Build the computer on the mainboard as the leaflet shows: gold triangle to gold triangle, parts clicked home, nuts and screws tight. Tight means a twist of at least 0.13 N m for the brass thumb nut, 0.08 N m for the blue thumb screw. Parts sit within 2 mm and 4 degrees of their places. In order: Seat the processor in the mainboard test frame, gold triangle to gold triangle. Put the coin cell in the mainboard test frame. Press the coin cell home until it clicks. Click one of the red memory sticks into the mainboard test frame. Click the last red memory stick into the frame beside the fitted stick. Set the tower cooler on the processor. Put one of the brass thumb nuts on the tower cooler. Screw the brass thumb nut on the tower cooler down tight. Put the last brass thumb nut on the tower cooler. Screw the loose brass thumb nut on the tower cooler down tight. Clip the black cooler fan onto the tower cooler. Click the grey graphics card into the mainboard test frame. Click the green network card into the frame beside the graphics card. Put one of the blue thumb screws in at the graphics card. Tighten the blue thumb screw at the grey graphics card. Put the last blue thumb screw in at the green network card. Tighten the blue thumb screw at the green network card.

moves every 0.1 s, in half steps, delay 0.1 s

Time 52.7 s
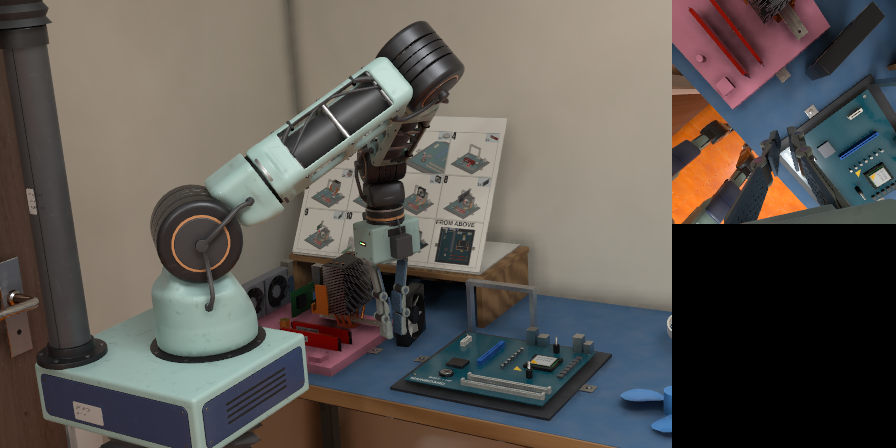C516 R506663681500600500582500557015e522546608

R419498561500478500500e482520565
R421502561500478500500
R419504561502476501500
R419504561502472501500
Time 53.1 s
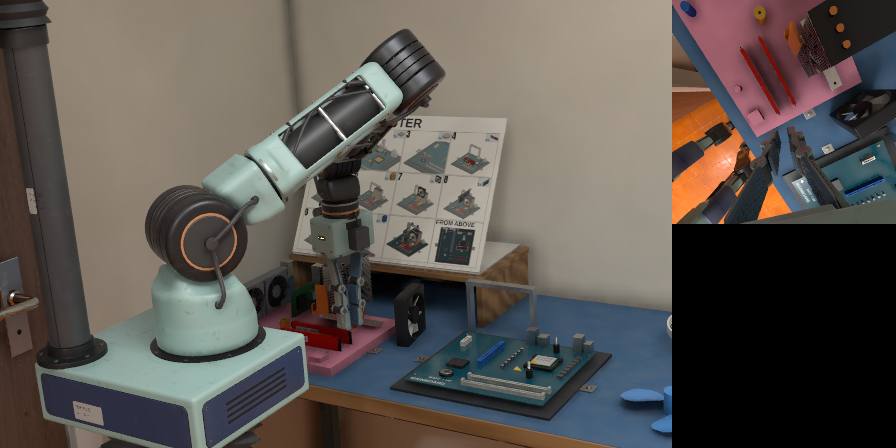C516 R488663694500600500571500571015e516550623

R428506552500472500500
R440508544500476500500
R457510533502484501500
R472510522502492501500
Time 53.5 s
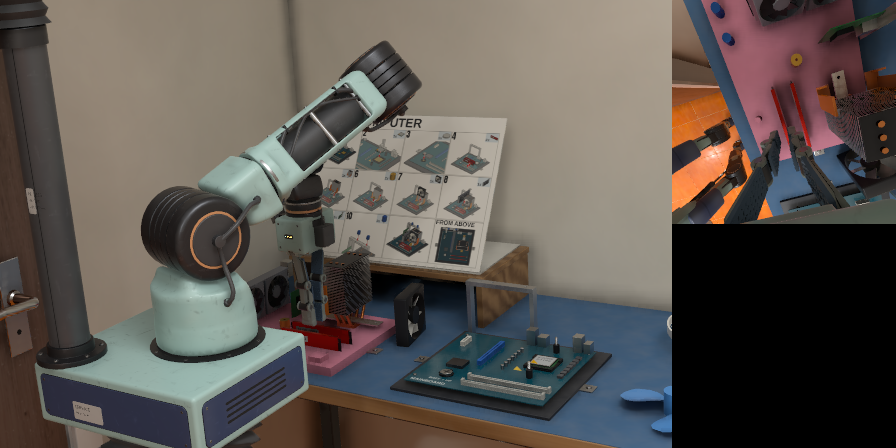C516 R475664704500600500557500582015e510555634

R487506509502496501500
hold
hold
hold
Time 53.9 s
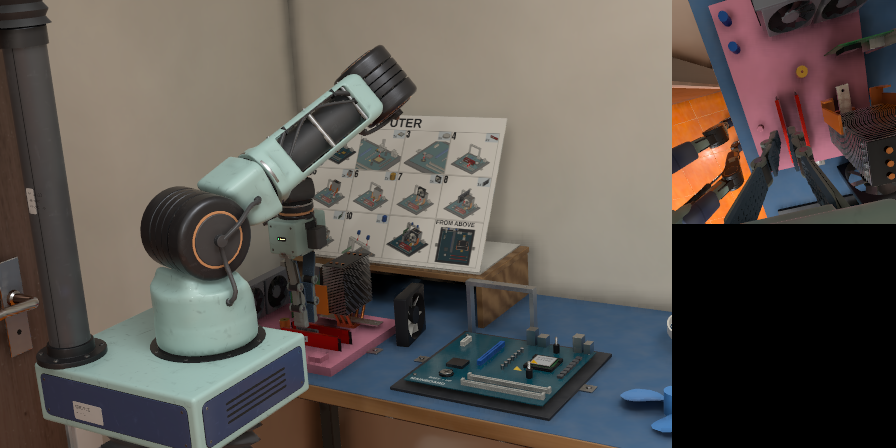C516 R473665705500600500555500583015e509556635

hold
R504510500
R507522499
R505526498
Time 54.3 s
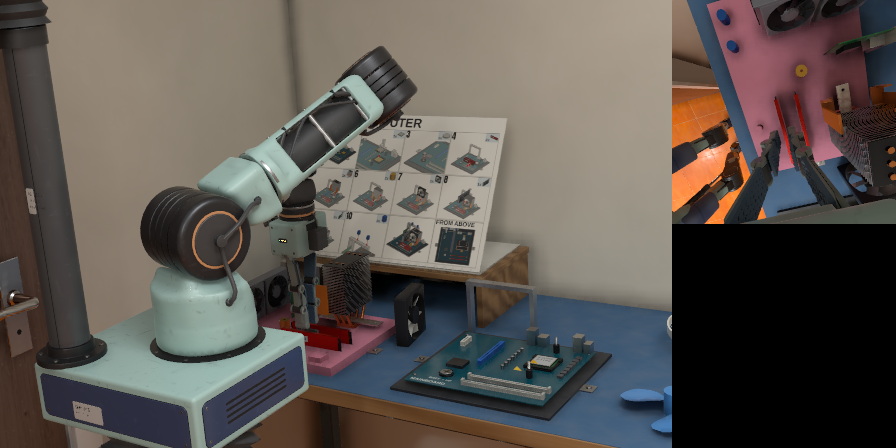C516 R474667705500600500555500583015e510557636

R505522498
R503520499
R500516500
R500508500
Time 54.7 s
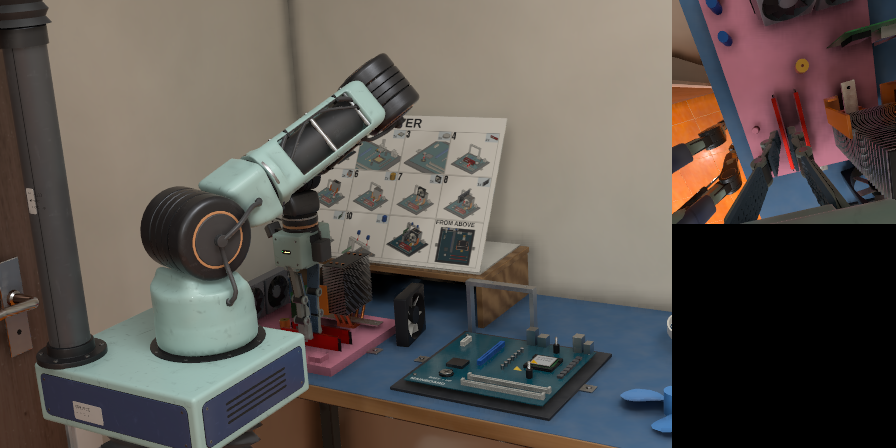C516 R474672705500600500555500583015e510559637

hold
R500500500500500500485
hold
hold
